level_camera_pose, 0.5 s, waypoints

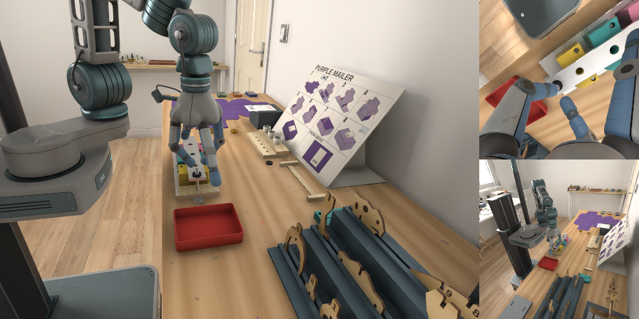R -82 286 546, 1 100 0, 91 -1 42, 12, tips 0 -16 157, 120 0 142, 0 15 157, -119 0 142. Base. Camera 1186, 2 46 89, 100 -5 0
R480571386501600500591499542012t500500500i500500500m500500500r500500500 B500500500

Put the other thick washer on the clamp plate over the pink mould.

R512576417500600500589500546013i504500496r495500496
